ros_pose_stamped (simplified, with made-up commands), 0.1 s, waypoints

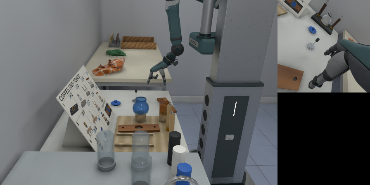R 110 383 107, -1 0 -100, 17 98 0, 62, tips 15 -6 125, 15 98 126, 6 44 75. Base. Camera -1268 597 600, 93 -7 -37, -7 -100 2
pose: {position: {x: 0.1099, y: 0.3831, z: 0.1070}, orientation: {x: -0.087, y: -0.996, z: 0.001, w: 0.003}}
gripper: {position: 0.0619}
thumb: {thumb_x: 0.0149, thumb_y: -0.0059, thumb_z: 0.1247}
index: {index_x: 0.0151, index_y: 0.0983, index_z: 0.1260}
middle: {middle_x: 0.0063, middle_y: 0.0436, middle_z: 0.0746}
base: {forward: 0.0000, left: 0.0000, turn_left: 0.000}

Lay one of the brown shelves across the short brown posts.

pose: {position: {x: 0.1150, y: 0.3781, z: 0.0989}, orientation: {x: -0.078, y: -0.997, z: 0.000, w: 0.001}}
gripper: {position: 0.0617}
thumb: {thumb_x: 0.0149, thumb_y: -0.0060, thumb_z: 0.1247}
index: {index_x: 0.0150, index_y: 0.1007, index_z: 0.1253}
middle: {middle_x: 0.0062, middle_y: 0.0436, middle_z: 0.0747}
base: {forward: 0.0008, left: 0.0000, turn_left: 0.000}
